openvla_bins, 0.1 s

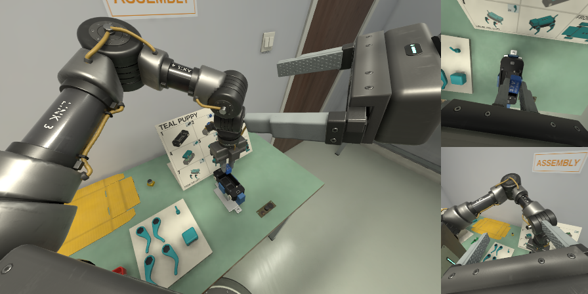R 67 -69 193, -80 -12 58, 47 -73 49, 110. L 24 71 563, 0 73 69, 87 -34 37, 21. Base. Camera 607, 0 -73 -68

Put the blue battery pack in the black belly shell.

128 128 128 128 128 128 255 127 132 129 127 124 124 25 128 128 128
